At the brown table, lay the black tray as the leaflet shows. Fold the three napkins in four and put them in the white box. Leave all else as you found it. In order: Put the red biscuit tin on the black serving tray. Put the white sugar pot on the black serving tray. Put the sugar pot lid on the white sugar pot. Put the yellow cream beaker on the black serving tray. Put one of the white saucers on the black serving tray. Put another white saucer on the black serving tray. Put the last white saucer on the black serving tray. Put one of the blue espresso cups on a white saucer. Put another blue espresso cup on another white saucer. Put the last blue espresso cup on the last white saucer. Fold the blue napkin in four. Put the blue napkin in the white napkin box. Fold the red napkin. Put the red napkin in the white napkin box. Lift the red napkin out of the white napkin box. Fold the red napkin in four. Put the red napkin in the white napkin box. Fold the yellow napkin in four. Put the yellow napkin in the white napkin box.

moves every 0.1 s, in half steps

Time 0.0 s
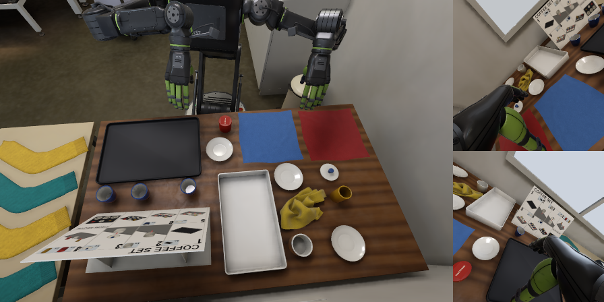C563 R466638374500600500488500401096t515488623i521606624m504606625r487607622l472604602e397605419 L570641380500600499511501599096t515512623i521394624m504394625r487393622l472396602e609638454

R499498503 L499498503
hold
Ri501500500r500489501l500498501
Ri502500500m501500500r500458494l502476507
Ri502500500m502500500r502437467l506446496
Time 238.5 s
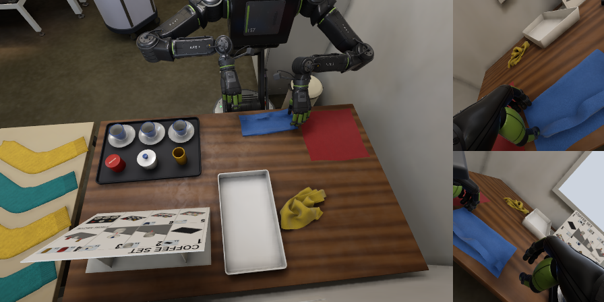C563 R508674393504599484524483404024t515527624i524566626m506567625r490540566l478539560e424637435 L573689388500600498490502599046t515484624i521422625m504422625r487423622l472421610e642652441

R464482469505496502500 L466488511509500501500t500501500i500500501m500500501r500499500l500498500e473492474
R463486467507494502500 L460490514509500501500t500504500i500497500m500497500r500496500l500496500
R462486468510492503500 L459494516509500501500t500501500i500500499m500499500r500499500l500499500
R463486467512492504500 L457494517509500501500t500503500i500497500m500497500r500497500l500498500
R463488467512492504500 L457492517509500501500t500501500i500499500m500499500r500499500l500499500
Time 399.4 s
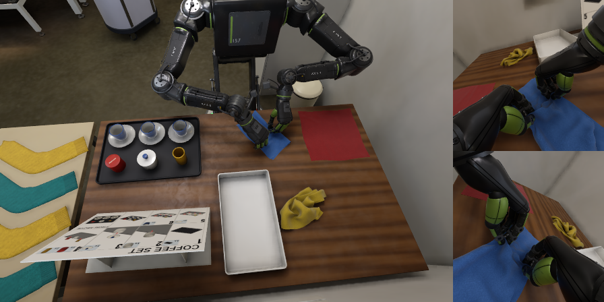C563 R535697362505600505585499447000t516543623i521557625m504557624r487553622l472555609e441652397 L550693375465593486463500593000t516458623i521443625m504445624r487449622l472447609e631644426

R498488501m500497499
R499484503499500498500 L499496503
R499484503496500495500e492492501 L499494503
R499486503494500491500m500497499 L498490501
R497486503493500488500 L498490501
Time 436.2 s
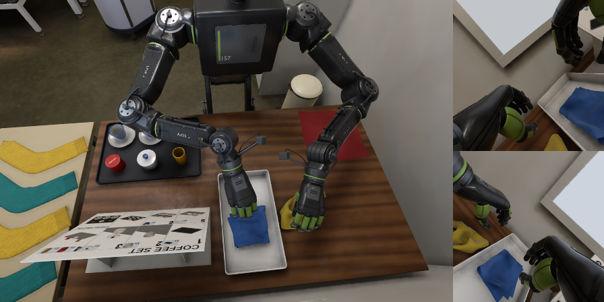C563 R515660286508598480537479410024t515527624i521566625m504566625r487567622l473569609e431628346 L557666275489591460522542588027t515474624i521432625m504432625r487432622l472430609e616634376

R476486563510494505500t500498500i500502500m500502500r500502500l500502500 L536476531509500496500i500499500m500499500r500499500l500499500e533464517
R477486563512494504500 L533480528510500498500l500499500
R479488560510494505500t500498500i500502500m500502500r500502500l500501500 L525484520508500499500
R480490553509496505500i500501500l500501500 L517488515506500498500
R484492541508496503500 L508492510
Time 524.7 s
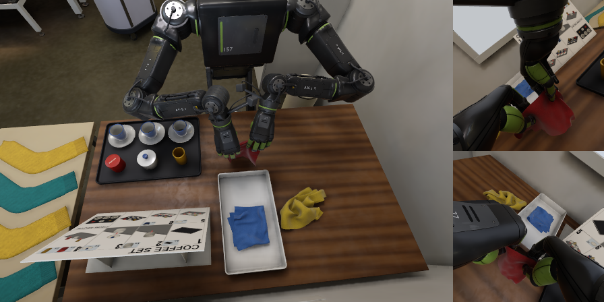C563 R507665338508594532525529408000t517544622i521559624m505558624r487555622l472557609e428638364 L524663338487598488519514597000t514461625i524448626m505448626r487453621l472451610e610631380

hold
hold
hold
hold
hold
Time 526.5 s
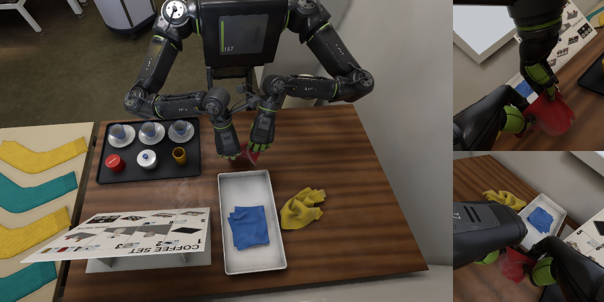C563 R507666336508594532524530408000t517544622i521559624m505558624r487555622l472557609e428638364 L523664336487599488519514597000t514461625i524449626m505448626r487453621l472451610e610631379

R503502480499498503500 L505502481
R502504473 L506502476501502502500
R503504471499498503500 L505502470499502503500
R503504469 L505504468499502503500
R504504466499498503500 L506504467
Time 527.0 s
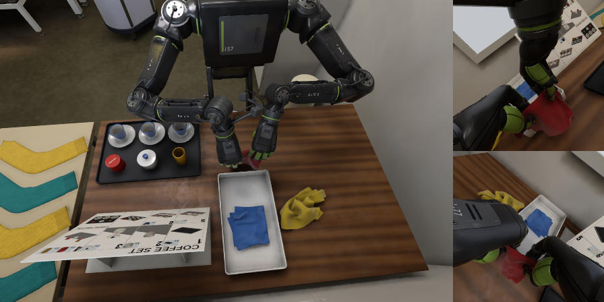C563 R508667328505595532525530408000t517544622i521559624m505558624r487555622l472557609e431637362 L524665329485598489520514597000t514461625i524448626m505448626r487453621l472451610e610631380

R504504466 L506502467501502504500
R504504466497500503500 L506502465
R502506467 L506506467499502503500
R503508469 L505506468499502503500
R503508469498498501500 L505508470e497498497
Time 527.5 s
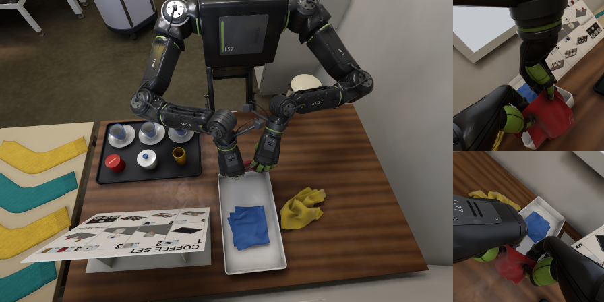C563 R509669319503595531526530408000t517544622i521559624m505558624r487555622l472557609e436636360 L526667319483598490521513597000t515461625i524448626m505448626r487453621l472451610e609632380

R501510470 L505510470e496496495
R502512471 L505512470
R502516473498502501500 L504514473498502501500
R502516473 L505516474
R502516473500502500500 L505516474
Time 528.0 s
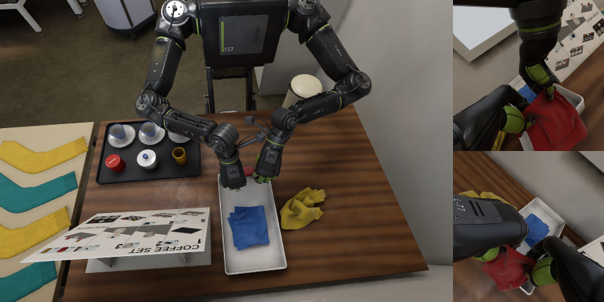C563 R510673310503595531526529408000t517544622i521559624m505558624r487555622l472557609e440636359 L527672311482598490522514597000t515461625i524448626m505448626r487453621l472451610e608632378

R501516476 L504514473
R501516476 L505514474500502500500
R501516476 L504514477
R502516478 L504514477
R502514478 L504514477
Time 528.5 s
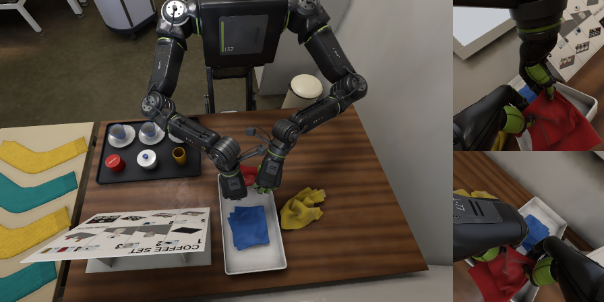C563 R511678303503595531525530408000t517544622i521559624m505558624r487555622l472557609e444636358 L528676304482598491523514596000t515461625i524448626m505448626r487453621l472451610e605633377

R502514478 L503514480
R501514480 L503514480
R500512483 L503512481
R500508485 L502510484
R501506487 L504508488
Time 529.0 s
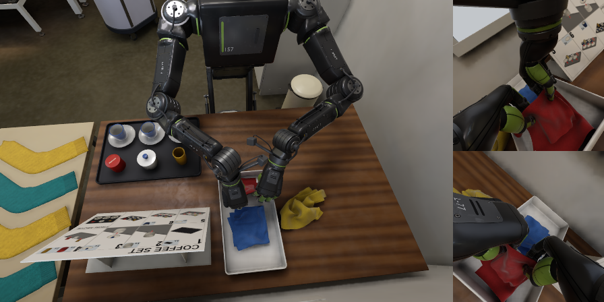C563 R511682298503595531525530408000t517544622i521559624m505558624r487555622l472557609e449636357 L528680298482598490523514596000t515461625i524448626m505448626r487453621l472451610e602635376

R501506491 L503506490
R500504496 L502502495
R499500496 L501500497
R500498500
hold
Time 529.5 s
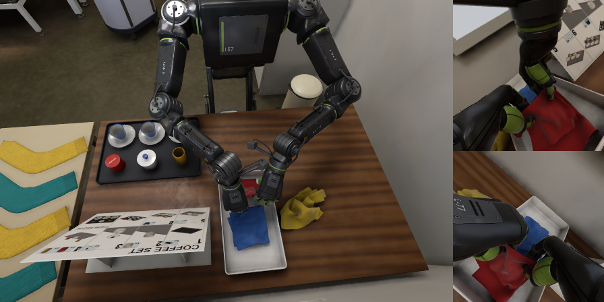C563 R512683295503595531525529408000t517544622i521559624m505558624r487555622l472557609e450636357 L529682296482598490523514596000t515461625i524448626m505448626r487453621l472451610e600635376

hold
R498498501500502500500
hold
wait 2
R498498501 L500498500
R497502499 L500500500
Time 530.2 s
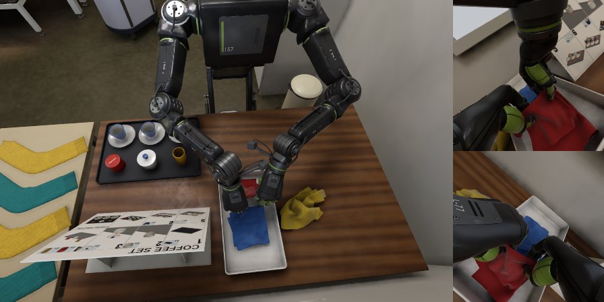C563 R512683295503595531524529408000t517544622i521559624m505558624r487555622l472557609e451636357 L529682296482598490522514596000t515461625i524448626m505448626r487453621l472451610e600635376

R499504496500498500500 L499504498502498499500
R500508494 L500508496502496499500
R498510490 L499510492502496499500e487498494
R498512490 L499512492502496499500e487498494
R498512490498498501500 L499512492502496499500
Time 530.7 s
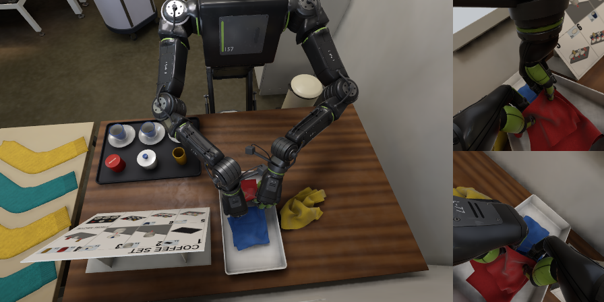C563 R512687292502595531525530408000t517544622i521559624m505558624r487555622l472557609e453636357 L529685293483598492519512597000t515461625i524448626m505448626r487453621l472451610e598635374

R498514490500498500500 L499512492503496501500
R498512490 L501512491504498500500
R498510490501500502500 L501512491
R498512490501500502500 L501510491502500499500
R498512490503500501500 L501510491
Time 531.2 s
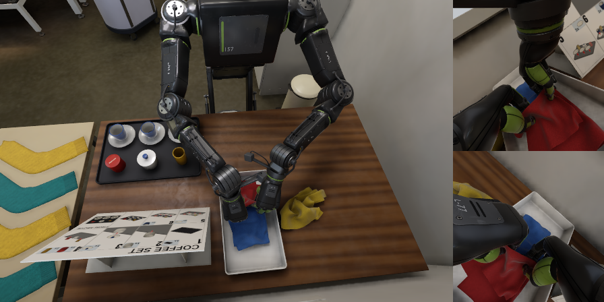C563 R512691289501594533526531409000t517544622i521559624m505558624r487555622l472557609e458635356 L529689290483598494518509598000t515461625i524448626m505448626r487453621l472451610e594636373

R499510492 L499510492502500499500
R500508494 L500508496502500499500
R499506498500500500500 L501504497502500499500
L501502497
R498498501
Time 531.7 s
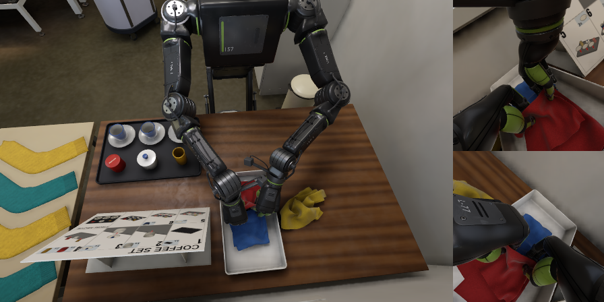C563 R512693287501594534526532409000t517544622i521559624m505558624r487555622l472557609e461635356 L529691288483599496518507598000t515461625i524448626m505448626r487453621l472451610e591637372

hold
hold
R499498503
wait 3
Lt503476490
R498496501 L501496502t502483494i496509497m499504498r500497501l500496500
Rm500496499 L500496500t501497498i498500499m499497499r500491501l500492500
R500496500497500499500t500505498i499494499m500498500r500502500l500502500 L502496499498500501500t501506499i498492499m500491499r500491500l499485501
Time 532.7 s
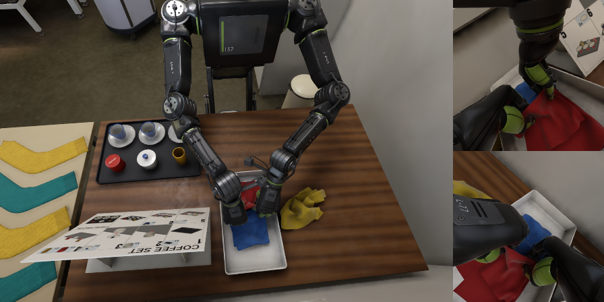C563 R512693287501594533526532409000t517544622i521559624m505558624r487555622l472557609e462634356 L529691288483599496518507598000t514462625i522447626m504446626r487447622l472445610e591636372

R500496500t499493501i500501500m499503500r500507500l500507500 L500496500t501504499i499493499m500494499r500492500l500493500
R498494501497500499500t498486503i500504501m499505501r500509500l500507500 L500494500498500501500t500510500i498486499m500491500r500491500l501494499
R500494500497500499500t499482503i500509501m500509501r500510500l500508500 Lt500507500i499492499r500492500l501494499
R500496500497500499500t499488502r500506500l501506500 L500494500t500507500i500494500m500493500r500492500l500492500
R500494500497500499500t500492500i500506500m500506500r500506500l501507500 L499496498498500501500t500507500i501495500m500493500r500492500l500491500
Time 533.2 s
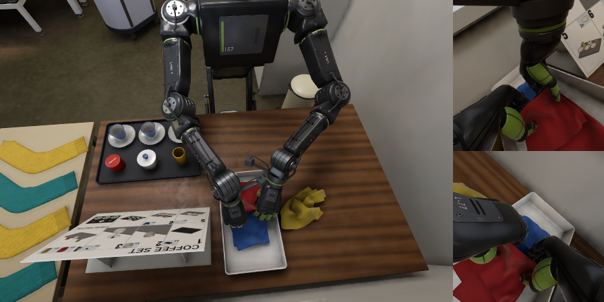C563 R512692286502595531526529408025t515527625i521567626m504567625r487567622l472568609e461635356 L529691287483598495518508598023t515472624i521434625m504434625r487434622l472432609e591636372

Ri500504500m500504500l500505500 L499496498
R498496501496500500500t500494500i500506500m500505500r500506500l500506500 L500496500497500499500t500507500i500494500m500494500r500493500l500493500
R500496500m500504500l500505500 L500494500
R498496501497500499500t500495500i500505500m500505500r500505500l500505500 L500496500498500501500t500505500i500495500m500495500r500495500l500495500
R500494500 L500496500
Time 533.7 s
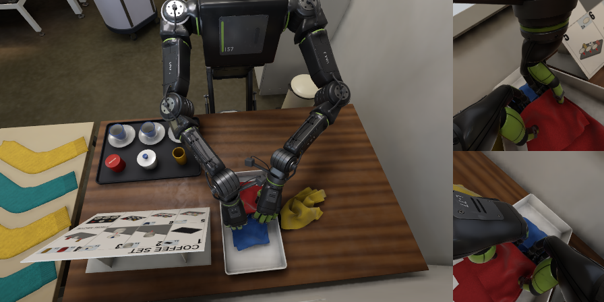C563 R511692285503596528526527407040t515520624i521574626m504574625r487575622l472577609e460635356 L529690286483598493518510598039t515480624i521426625m504426625r487425622l472423609e591636372

Rt500497500i500503500m500503500r500503500l500503500 L500496500t500503500i500497500m500497500r500497500l500497500
R501496502498500501500 L500496500
R501496502
hold
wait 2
R499496503 L500496500
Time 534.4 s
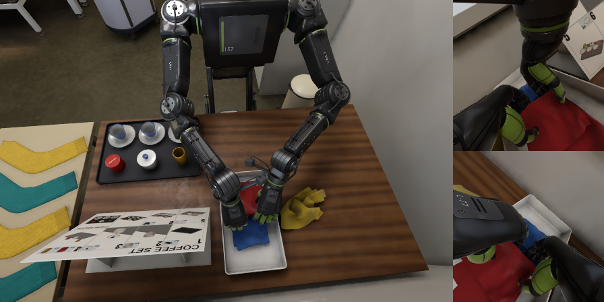C563 R512692284503596528526526407044t515518625i521577626m504576625r487577622l472579609e460635356 L529690286483598493518510598044t515483624i521424625m504424625r487423622l472421609e591636372

R500496500
R500494496499500498500 L500494496498500501500
R502490493 L502492493
R499488492498500501500 L502488488
R500486489 L502486488497500499500
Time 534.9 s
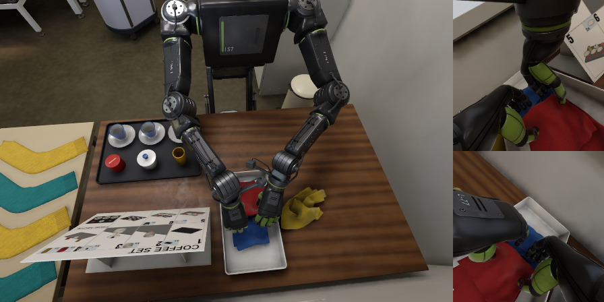C563 R512690282503596527526526407044t515518625i521577626m504576625r487577622l472579609e462633356 L529688283482598492518511598044t515483624i521424625m504424625r487423622l472421609e590636371

R500482489497500499500 L502482488
R503476490 L503478490
R500470494 L502470495
R501464497 L503464497
R502462499 L506462500
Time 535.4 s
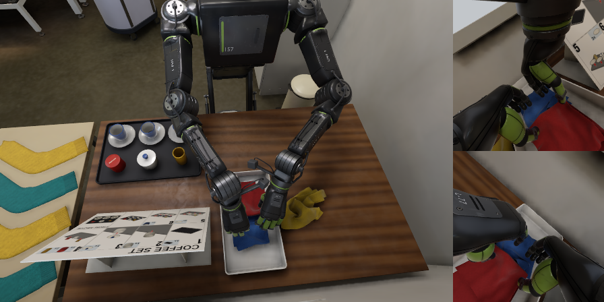C563 R512683279503596526527525407044t515518625i521577626m504576625r487577622l472579609e464629355 L530681281483598491518512598044t515483624i521424625m504424625r487423622l472421609e590632370

R503460501 L510462503r500501500l500501500e509478496
R501464502 L517464506
R501472504 L526468511501498497500t500499500
R504480509498500501500 L533476517t501494500i500503500m500501500
R504484516498498501500t500501500i500499500m500499500r500499500l500499500 L543482522501496497500t500500501i499500500m501500500r500501500l500501500
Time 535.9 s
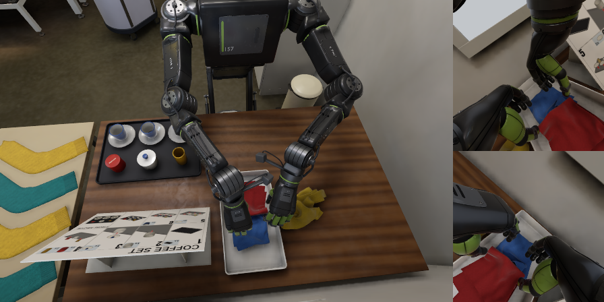C563 R513676280503597526527524407044t515518625i521577626m504576625r487577622l472579609e464626354 L537673283484598491517511598040t515480624i521425625m504424625r487424622l472422609e596628371

R504490526496496501500e470508501 L551488527502496495500t500494500i500503500m500502500
R509490539494494500500t500502500r500498500l500498500 L555490530504496494500t500501500i501500500m500499500r500502500l500502500
R511490554494492500500t500501500i500498500m500499500 L556492532504496494500t500494499i500503500m500501500
R513488561494490500500t500501500i500499500r500498500l500498500 L556492532504496494500t500501500i500499500m500499500r500502500l500502500e543484522
R515488565494488500500t501506499i500496499m500498499 L555492530504498494500t500496500i500502500m500502500e539488521
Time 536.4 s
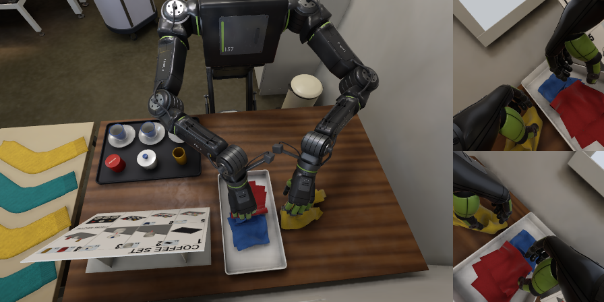C563 R517673292501598520533518408040t515519625i521575626m504575625r487575622l472576609e452631355 L553671291490599494513508599037t515477624i521427625m504425625r487426622l472424609e609626377

R516490569494488500500t500501500i500499500m500499500r500498500l500498500 L555490530504498494500t500501500m500504500r500502500l500502500e537490524
R516490567492488501500t500506499i500496500m500498500 L556492532504496494500t500495499i500503500m500501500
R516488567492490501500t499500500i500498500m500497500r500498500l500498500 L557490529504496494500t500501500m500503500r500502500
R516488567494490500500t500506499i500497499m500498499 L555492530504496494500t500496500i500502500m500501500
R518488568494488500500t500500501i500499500m500498500r500498500l500498500 L555492530504496494500t500502501i500501500m500503500l501502500
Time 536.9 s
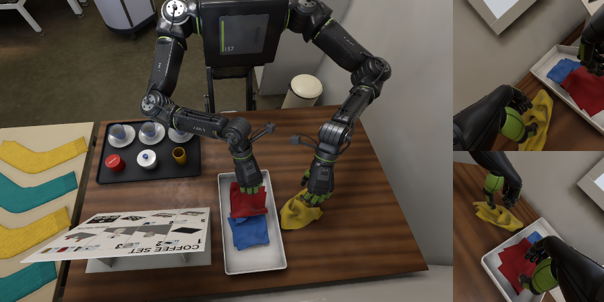C563 R521670310499599512543511410030t515525624i521570625m504571625r487572622l472574609e444635358 L569670299496600497510503599030t515474624i521430625m504428625r487429622l472426609e620623385

R515488565492488501500t501504500i500497500 L555492530504496494500t500496500i500503500m500501500r500501500
R513490561492490501500t500498501i500500501m500498501r500498500 L551492527t500501500i499500500m500499500
R512492553494492500500r500499500l500499500 L544492524503498497500t500501500i500499500m500501500
R511492543496494500500t500498500i500501500m500499500 L534494521502498495500i500499500
R505494530498496501500 L523496515503498497500
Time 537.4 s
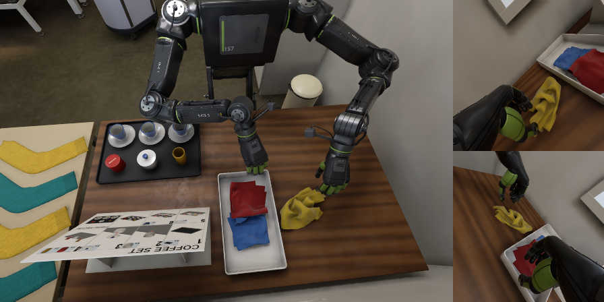C563 R525668323498600505550505413030t515524625i521570626m504569626r488570622l472572609e442638359 L581668306499600499508501600030t515475624i521430625m504430625r487430622l473428609e628622393

R501496519500496500500e499496498 L514496507t500501500
R499496509500498500500e499492496
L499496503e499494496
R499498503 Le499494496
hold
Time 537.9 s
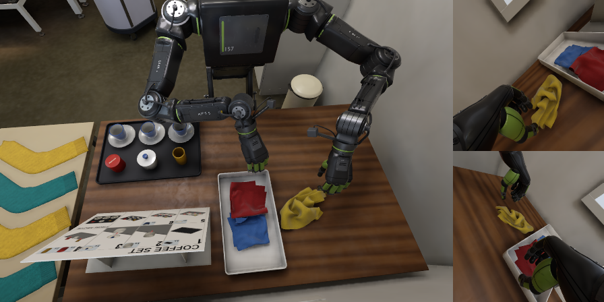C563 R526668326497600505551505414030t515524624i521570625m504569625r488570622l472572609e441637359 L583668306500600500507500600030t515476624i521430625m504430625r487430622l473428609e629620394

hold
hold
R496496501
hold
hold
R498498501
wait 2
R499498496
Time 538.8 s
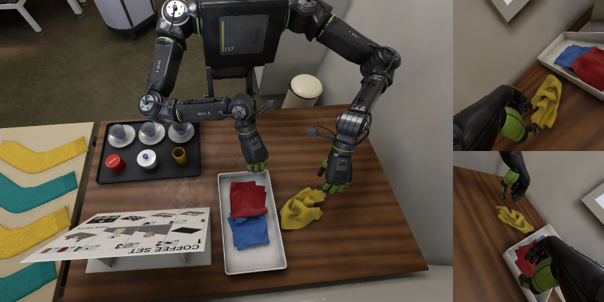C563 R525668326497600505551505414030t515524624i521570625m504569625r488570622l472572609e441637359 L583668306500600500507500600030t515476624i521430625m504430625r487430622l473428609e629621394

R500500489497502499500
R502502478495504498500
R505506468494506496500m500501500
R506506455491510495500
R507506448491512495500t500499500i500501500r500501500l500501500
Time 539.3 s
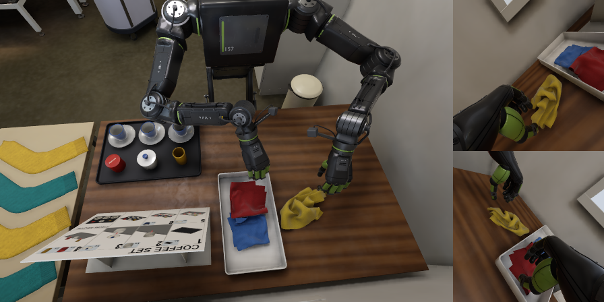C563 R527669317500600500547500412031t515524624i521570625m504570625r488570622l472572609e443637359 L583668306500600500507500600030t515476624i521430625m504430625r487430622l473428609e629621394

R510508442489512494500 L496496501
R508510439487512494500t500499500m500501500
R508510439487512494500
R509508441490512495500t500499500
R510510444490510495500
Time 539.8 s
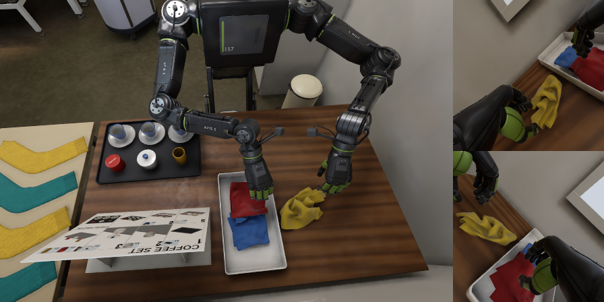C563 R530673300504600491536490407033t515523624i521571625m504571625r487571622l472573609e450639358 L583668306500600500507500600030t515476624i521430625m504430625r487430622l473428609e629621394

R510512449488512496500
R507516457490512495500e525500499
R505520464492512497500
R502522471493512498500
R503526480495510498500
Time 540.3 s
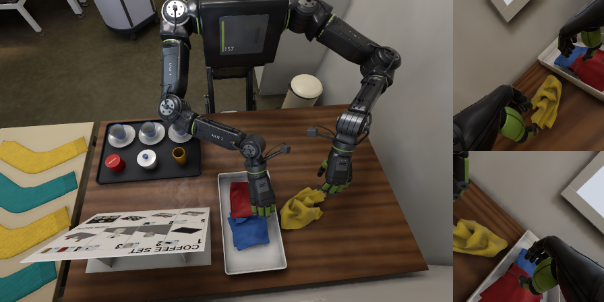C563 R532678288504598482526482405033t515523624i521571625m504571625r487571622l472573609e457639358 L583668306500600500507500600030t515476624i521430625m504430625r487430622l473428609e629620394

R502526484495508498500
R500524489497506499500
R500522494498504501500
R499522498498504501500
R498520501
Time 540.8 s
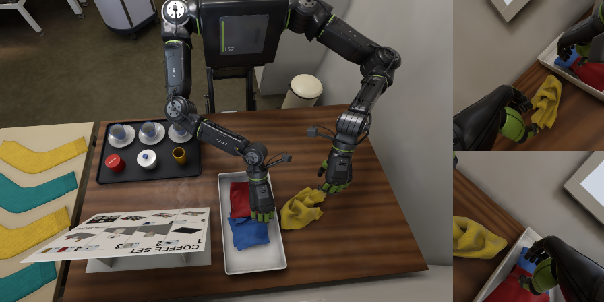C563 R533685284504598480520480404033t515523624i521571625m504571625r487571622l472573609e461642359 L583668306500600500507500600030t515476624i521430625m504430625r487430622l473428609e629620394

R496520501
R498516501
R498512501
R499506503
R499502503
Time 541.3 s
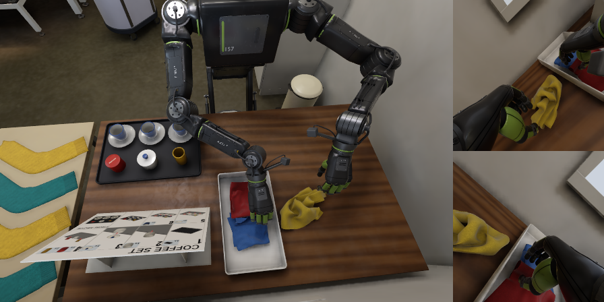C563 R533690284504598480520479404033t515523624i521571625m504571625r487571622l472573609e462644360 L583668306500600500507500600030t515476624i521430625m504430625r487430622l473428609e629620394

R499500503
hold
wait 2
Rt500501500m500499500
R499498503502500499500r500497500l500497500
R498500501504500500500t500505499i500497499
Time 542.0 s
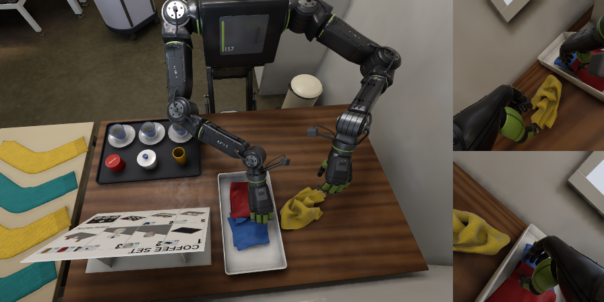C563 R533690284504598480520480404032t515523624i521571625m504570625r487570622l472572609e462644360 L583668306500600500507500600030t515476624i521430625m504430625r487430622l473428609e629620394

R496500501506500500500t500504500i500495500m500495500r500496500l500496500
R496500501507500502500t500504500r500497500
R498500501505500502500i500497501m500495500r500497500l501497500
R499498503503500501500i500499500m500499500
R496498501502500499500t501507499i500496499m500498499
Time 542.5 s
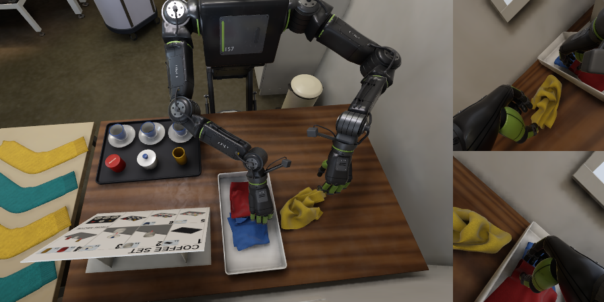C563 R533691285503599486520485403022t515528624i521565626m504565625r488565622l473567609e464643360 L583668306500600500507500600030t515476624i521430625m504430625r487430622l473428609e629620394

R498498501502500499500t500502500i500497500m500499500
Rt500507498i500495499m500497499r500494500l500494500
R499496503t499498500i500501500m500500501r500499500l500500499
Rt500497501m500501500r500501500l500501500
Rl500503500
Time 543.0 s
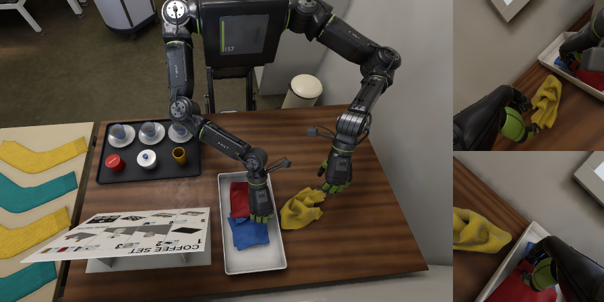C563 R533691284503599487520486403017t515531624i521563625m504564625r487563622l473566609e464643360 L583668306500600500507500600030t515476624i521430625m504430625r487430622l473428609e629620394

Rt500502501i500496501m500495500r500495500l500496500
Rt500505500i500496500m500496500r500495500
Rt500506500i500495500m500495500r500495500l500495500
Rt500505500i500494500m500495500r500495500l500495500
Rt500504500m500495500r500495500l500495500
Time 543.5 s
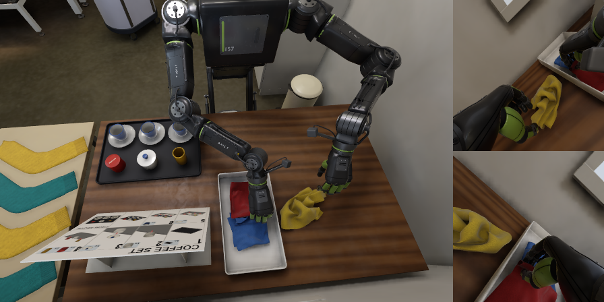C563 R533691284503599486520486403008t515535624i521558626m504558625r487558622l472560609e464643360 L583668306500600500507500600030t515476624i521430625m504430625r487430622l473428609e629620394

Rt500505500i500494500m500495500r500494500l500495500
Rt500505500i500493499m500495500r500494500l500495500
Rt500505500i500493499m500495500r500494500l500495500
Rt500507500i500494499m500495500r500495500l500495500
Rt500508499m500494499l500495500
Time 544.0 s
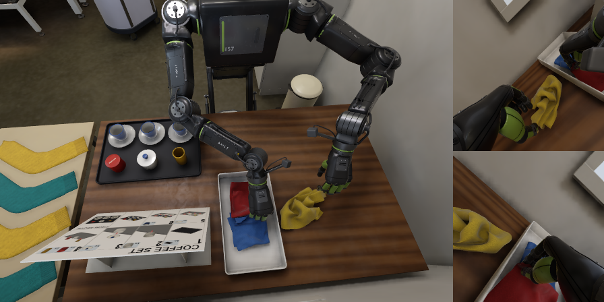C563 R533691284503599486520486403000t515538626i521552626m504551626r487549622l472552609e464643360 L583668306500600500507500600030t515476624i521430625m504430625r487430622l473428609e629620394

Rt500507498m500498499
Rt501515495i499492497m500497498
Rt502521492i499489496m500495497
Rt502524491i499488495
hold
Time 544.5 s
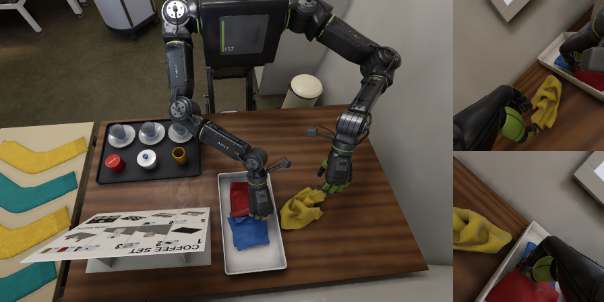C563 R533691284503599486520486403000t515539626i522550626m503549625r487547622l472549609e464643360 L583668306500600500507500600030t515476624i521430625m504430625r487430622l473428609e629620394

hold
hold
hold
R497494503
R497492503
R497486503
